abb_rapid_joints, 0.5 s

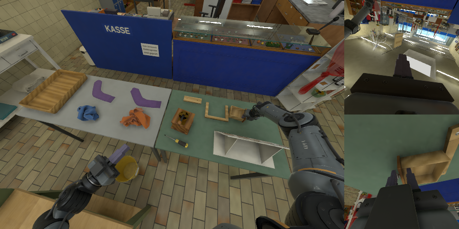R joints 58 62 -120 36 -21 17 -41, 405 -787 53, 23 -25 -94, 74 67 0, 28. L joints 30 72 -64 133 11 13 57, 409 84 433, 42 -90 8, 91 42 0, 0. Torso joints 579. Base. Camera 222 -29 877, 48 -22 -85, -42 -91 0
T_ROB_R: MoveAbsJ [58.2,61.8,-120.0,35.8,-21.1,17.4,-41.1], vmax, fine, tool0;
T_ROB_R: g_MoveTo 28.1;
T_ROB_L: MoveAbsJ [30.2,72.1,-64.4,133.0,11.1,12.9,56.7], vmax, fine, tool0;
T_ROB_L: g_MoveTo 0.0;
Set_torso [578.6];
Set_base [0.0,0.0,0.0];

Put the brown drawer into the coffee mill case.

T_ROB_R: MoveAbsJ [56.3,60.2,-119.7,33.0,-20.1,18.6,-40.4], vmax, fine, tool0;
T_ROB_R: g_MoveTo 0.1;
T_ROB_L: g_MoveTo 0.4;
Set_base [0.2,0.2,0.0];
